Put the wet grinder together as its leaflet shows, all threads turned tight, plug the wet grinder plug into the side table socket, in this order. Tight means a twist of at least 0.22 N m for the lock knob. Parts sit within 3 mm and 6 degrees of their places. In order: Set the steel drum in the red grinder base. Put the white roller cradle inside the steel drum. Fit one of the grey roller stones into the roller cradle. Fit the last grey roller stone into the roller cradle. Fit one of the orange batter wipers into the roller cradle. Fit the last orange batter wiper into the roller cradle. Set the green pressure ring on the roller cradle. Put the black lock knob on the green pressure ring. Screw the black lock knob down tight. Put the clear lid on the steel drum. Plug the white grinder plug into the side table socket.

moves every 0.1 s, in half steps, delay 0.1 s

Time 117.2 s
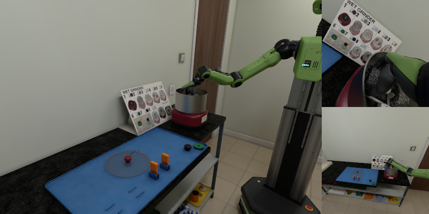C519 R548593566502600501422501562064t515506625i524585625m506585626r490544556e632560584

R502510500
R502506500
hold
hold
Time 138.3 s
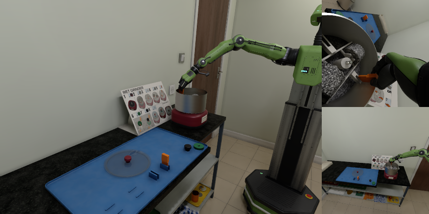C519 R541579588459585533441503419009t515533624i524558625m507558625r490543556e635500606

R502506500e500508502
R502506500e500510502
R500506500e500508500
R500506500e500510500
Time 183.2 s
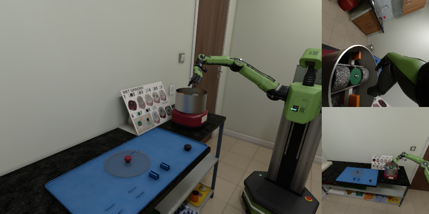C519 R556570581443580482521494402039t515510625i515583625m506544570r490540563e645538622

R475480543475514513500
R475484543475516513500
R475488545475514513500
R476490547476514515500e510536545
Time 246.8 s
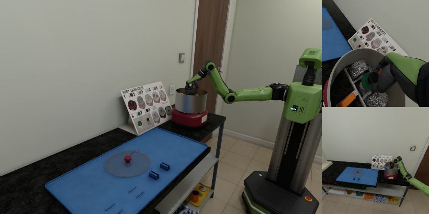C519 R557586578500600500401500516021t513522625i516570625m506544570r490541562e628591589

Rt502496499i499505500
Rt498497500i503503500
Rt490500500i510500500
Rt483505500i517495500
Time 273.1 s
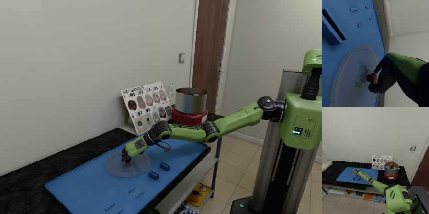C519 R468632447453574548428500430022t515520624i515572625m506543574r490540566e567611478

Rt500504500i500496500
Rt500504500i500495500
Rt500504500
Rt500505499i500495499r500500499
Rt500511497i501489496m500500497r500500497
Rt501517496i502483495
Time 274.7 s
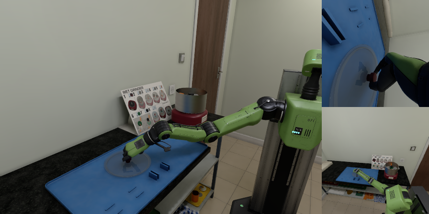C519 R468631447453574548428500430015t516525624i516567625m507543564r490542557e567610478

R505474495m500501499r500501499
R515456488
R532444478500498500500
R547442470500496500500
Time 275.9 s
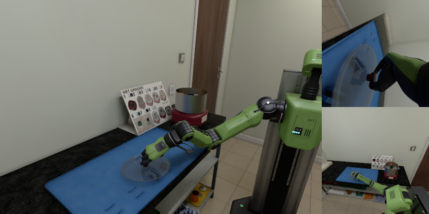C519 R490626434450574545433499426015t516525624i516567625m507544563r490543556e572622480

hold
R500494500
R500488500e500488498
R500480500e500480500
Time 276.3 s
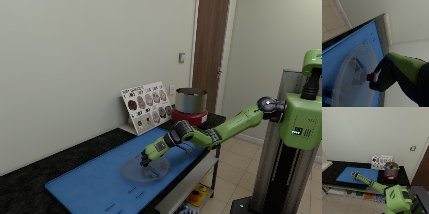C519 R490626434450574545433499426015t516525624i516567625m507544563r490543556e572621479

R502472500e500472500
R502466500e500466500
R500458500e500458500
R500452500e500454498
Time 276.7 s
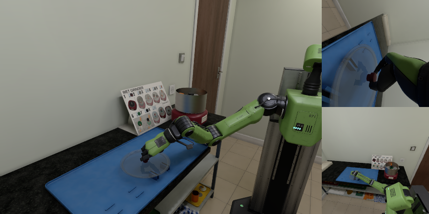C519 R490620434450574545433499426015t516525624i516567625m507544563r490543556e572616479

R502444500e498452496
R502444500e498452496
R502448500e500454498
R500454500e500456500
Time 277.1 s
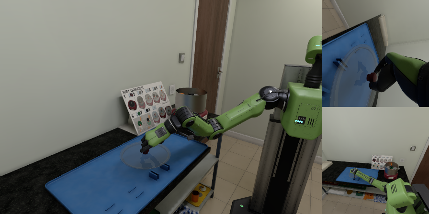C519 R490609434450574545433499426015t516525624i516567625m507544563r490543556e572606479

R500456500e500458500
R500460500e500460500
R502462500e500460500
R502458500e500458500
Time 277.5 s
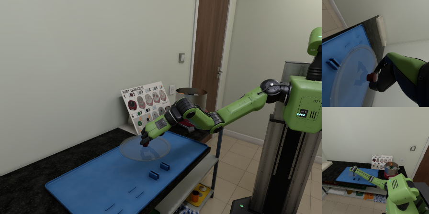C519 R490600434450574545433499426015t516525624i516567625m507544563r490543556e572597479

R502454500e500456498
R502454500e500456498
R502458500e500458500
R500456500e500456498
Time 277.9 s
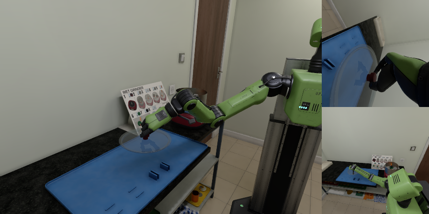C519 R490591434450574545433499426015t516525624i516567625m507544563r490543556e572589479

R500456500e500456498
R502456500e500456500
R502454500e500456500
R502454500e500456498
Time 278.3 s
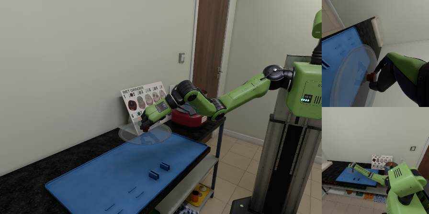C519 R490583434450574545433499426015t516525624i516567625m507544563r490543556e572580479

R500456500e500456498
R500456500e500456500
R502456500e500456500
R502454500e500456500
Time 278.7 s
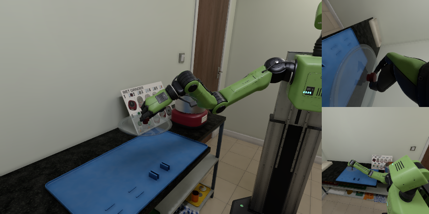C519 R489573434450574545433499426015t516525624i516567625m507544563r490543556e572570479

R502454500e500456498
R500456500e500456498
R502456500e500456500
R502454500e500454500
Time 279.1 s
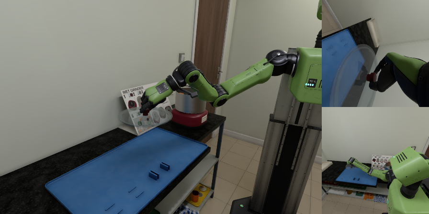C519 R489564434450574545433499426015t516525624i516567625m507544563r490543556e572561479

R502450500e500454498
R502454500e500456498
R502456500e500458500
R500458500e500458500
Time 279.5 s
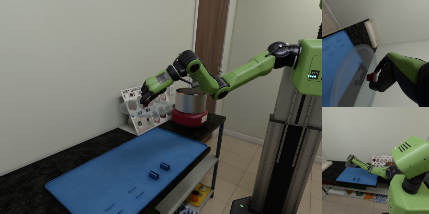C519 R490555434450574545433499426015t516525624i516567625m507544563r490543556e572552479

R500456500e500458500
R500456500e500458500
R502456500e500458500
R502462500e500460500
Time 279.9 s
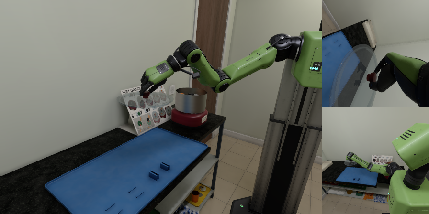C519 R489547434450574545433499426015t516525624i516567625m507544563r490543556e572543479

R502468500e502464502
R502478500e502472502
R502484500e502482502
hold
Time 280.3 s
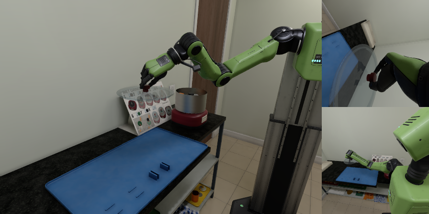C519 R490541434450574545433499426015t516525624i516567625m507544563r490543556e572536479

hold
hold
hold
hold
B497500501
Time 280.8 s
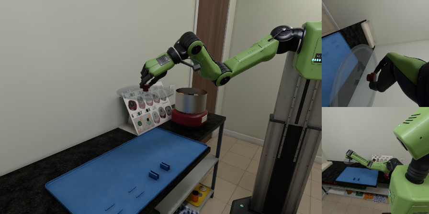C519 R490540434450574545433499426015t516525624i516567625m507544563r490543556e572535479

B492500504
B485500508
Rt502517495i501484495m500501500r500501500 B478500512
B472500515
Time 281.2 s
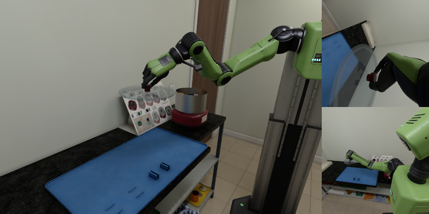C519 R492540434450574544434500425015t516525624i516567625m507544563r490543556e574535481

B466499519
B460499522
R502498498 B454499524
B449499525
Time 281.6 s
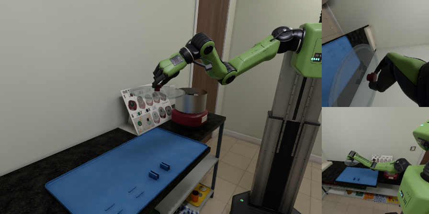C519 R502540437447574541438499422016t517526624i515567625m507545563r490543556e581535487

R502496502500498500500 B444498529
B440498532
B436498533
Rt500516496 B433498533
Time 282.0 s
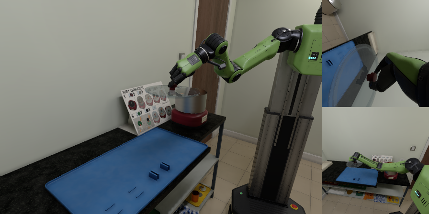C519 R518540442444574536445500416016t517526624i515567625m507545563r490543556e591535498

B429498536
B427497538
B425497539
B424497538
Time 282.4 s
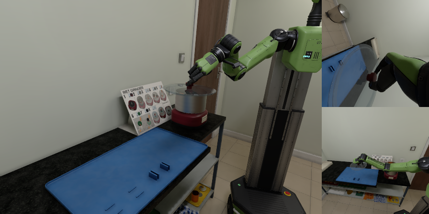C519 R535540449441574531453500411016t517525624i515567625m507545563r490543556e603535514

R502498500t499516495 B424497538
B424497539
B424497538
B426497537
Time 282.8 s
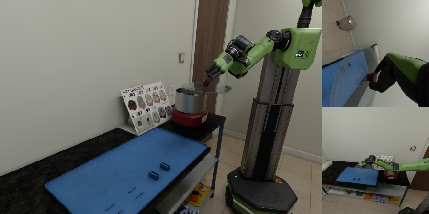C519 R556540462437574523465500406016t516525624i515567625m507545563r490543556e615535533

B428497537
B430498535
B433498533
B436498533
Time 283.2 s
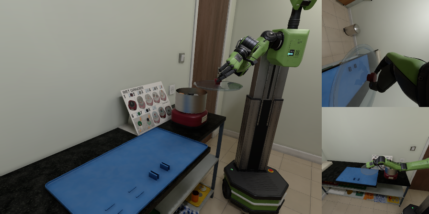C519 R571540474435574517474500403016t516525624i515567625m507545563r490543556e623535552

B440498532
B444498528
B449498525
B454499523
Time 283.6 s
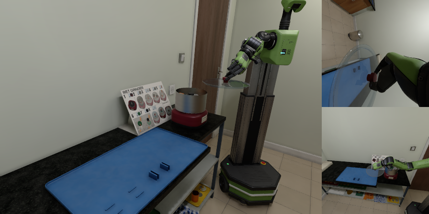C519 R586540487434574510485499401016t516525624i515567625m507545563r490543556e629535569

R498500500t499516496i503483495 B460499519
B466499517
R500500498500500500500 B472499514
B479499510
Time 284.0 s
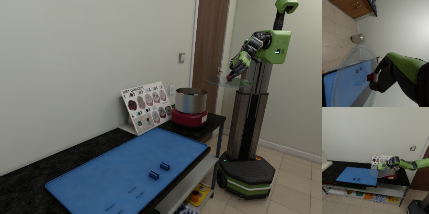C519 R593540496433574506490499400016t515525624i516567625m507545563r490543556e632535580

B485499507
B492499504
B497499500
B502499491
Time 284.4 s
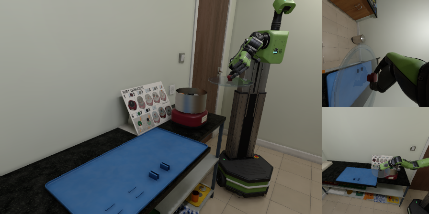C519 R594540499433574505492499400016t514525624i516567625m507545563r490543556e632535585

B504499479
R498498502 B506499465
R497498504500502500500 B507499453
B508499442
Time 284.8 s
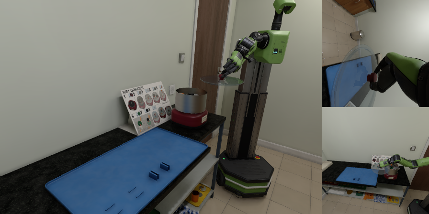C519 R582540508434574511484500401016t514525624i516567625m507545563r490543556e628535589

R498500502 B509499434
Rt502516496 B511499428
R500498502 B511499425
B511499423
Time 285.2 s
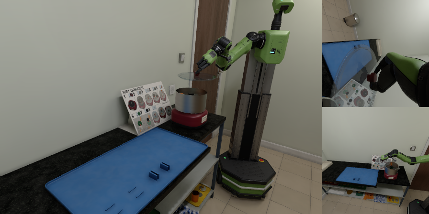C519 R553540534437574524464500407016t515525624i516567625m507545563r490543556e615535604

B511499423
B511499426
B509499432
B508499439
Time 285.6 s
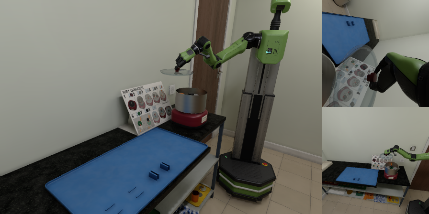C519 R528540570444574537444500417016t515525624i516567625m507545563r490543556e604535624

B507499449
R502498500 B505499460
R502498498 B503499473
R504498498 B501499485
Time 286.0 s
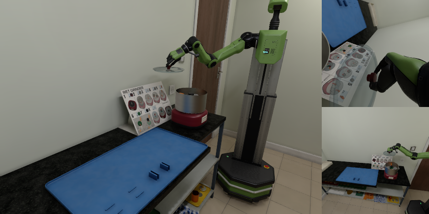C519 R516540594450574544433500425016t515525624i516567625m507545563r490543556e599535639

R505496495
hold
hold
hold
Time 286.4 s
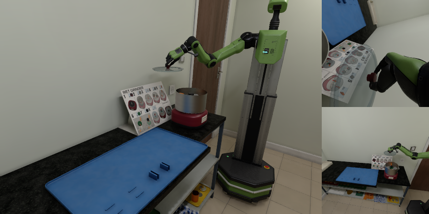C519 R516540596450574545433499426016t515525624i516567625m507545563r490543556e598535641

R534522480502490504500 B500500500
R568544461505480505500
R589556455505476505500
R590550459503476506500
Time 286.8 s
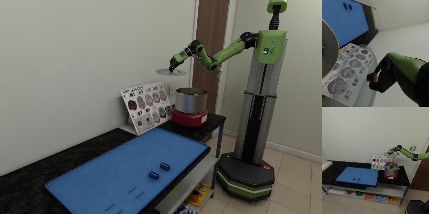C519 R524546591445572541440499420016t515525624i516567625m507545563r490543556e601540643

R592552461500474504500
R590552463500474502500
R590552465500474500500
R591552467500474498500
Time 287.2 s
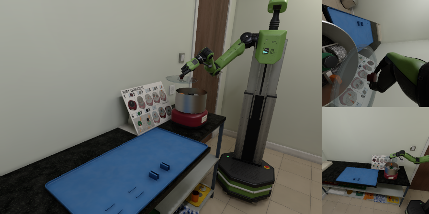C519 R542557583436570531456499410016t515525624i516567625m507545563r490543556e610552648

R581560472500476498500
R564564480500478498500
R537544489
R514516496
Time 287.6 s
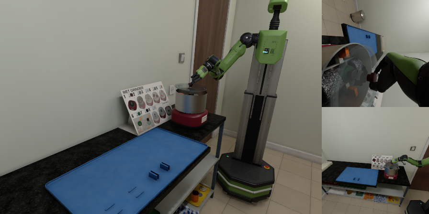C519 R557569577432571520471499404016t515525624i516567625m507545563r490543556e619562653

hold
R502500498500500500500
hold
R504502498500500498500
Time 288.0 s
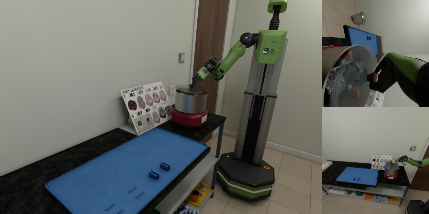C519 R558570577432571519471499404016t515525624i516567625m507545563r490543556e621563653

R504508498500502496500
R502510498
R502510498
R502510500
